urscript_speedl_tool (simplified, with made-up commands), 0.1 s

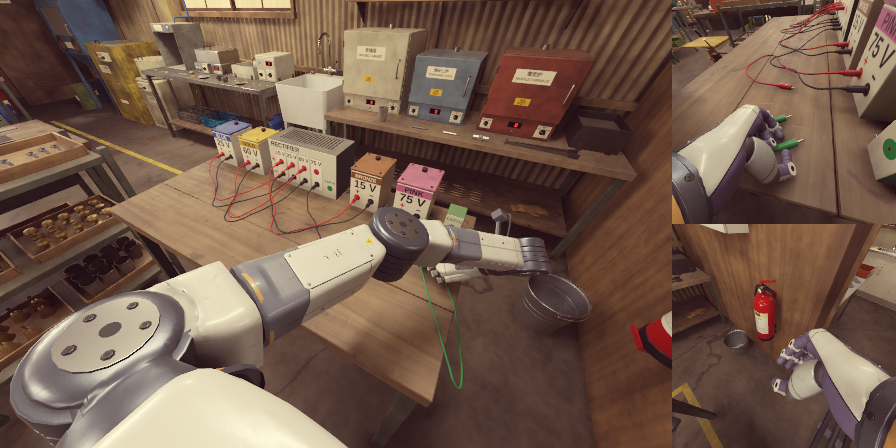R 522 246 107, 4 86 50, 100 0 -9, 22, tips 15 29 124, 21 65 126, 4 65 125, -12 66 122, -28 68 109. L 288 549 452, 0 86 51, 100 0 -1, 8, tips 17 -30 106, 18 -64 108, 6 -44 74, -10 -40 66, -22 -39 59. Base. Head 39 41. Camera 548, 0 66 75, 100 0 0

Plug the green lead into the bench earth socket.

right: speedl(in_tool([0.000, 0.000, 0.000, 0.00, 0.00, 0.00]), a=5)
right: rq_move(198)
right: set_thumb([0.000, 0.000, 0.000])
right: set_index([0.000, 0.000, 0.000])
right: set_middle([0.000, 0.000, 0.000])
right: set_ring([0.000, 0.000, 0.000])
right: set_little([0.000, 0.000, 0.000])
left: speedl(in_tool([-0.004, 0.000, 0.004, 0.00, 0.00, 0.00]), a=5)
left: rq_move(244)
left: set_thumb([0.000, 0.000, 0.000])
left: set_index([-0.005, 0.023, 0.001])
left: set_middle([0.000, 0.000, 0.000])
left: set_ring([0.000, 0.000, 0.000])
left: set_little([0.000, 0.000, 0.000])
set_base([0.000, 0.000, 0.00])
set_head([0.00, 0.00])
